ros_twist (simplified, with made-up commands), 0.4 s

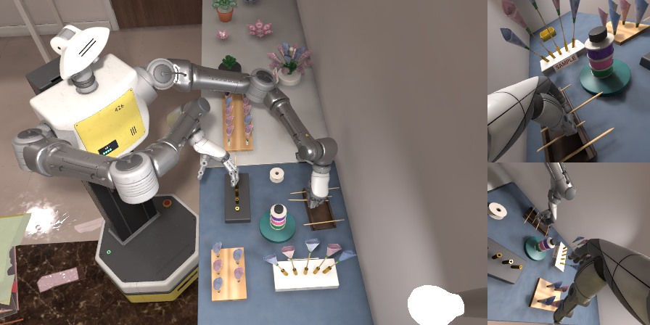R 443 151 278, 27 -36 -89, 86 51 5, 104, tips 9 -10 133, 25 112 135, 7 113 135, -11 113 131. L 655 415 47, -19 -3 -98, -72 69 12, 0, tips 18 -43 122, 19 -59 124, 7 -47 75, -11 -44 66. Base. Camera 1070 -346 1397, -43 43 -79, 73 68 -3

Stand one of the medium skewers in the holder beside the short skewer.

right_twist: {linear: {x: 0.000, y: 0.000, z: 0.000}, angular: {x: 0.00, y: 0.00, z: 0.00}}
right_gripper: {position: 0.104}
right_thumb: {thumb_x: 0.000, thumb_y: 0.000, thumb_z: 0.000}
right_index: {index_x: 0.000, index_y: 0.000, index_z: 0.000}
right_middle: {middle_x: 0.000, middle_y: 0.000, middle_z: 0.000}
right_ring: {ring_x: 0.000, ring_y: 0.000, ring_z: 0.000}
left_twist: {linear: {x: -0.156, y: -0.076, z: 0.051}, angular: {x: -0.50, y: 0.48, z: -0.21}}
left_gripper: {position: 0.000}
left_thumb: {thumb_x: 0.000, thumb_y: 0.000, thumb_z: 0.000}
left_index: {index_x: 0.000, index_y: 0.000, index_z: 0.000}
left_middle: {middle_x: 0.000, middle_y: 0.000, middle_z: 0.000}
left_ring: {ring_x: 0.000, ring_y: 0.000, ring_z: 0.000}
cmd_vel: {linear: {x: 0.000, y: 0.000}, angular: {z: 0.000}}
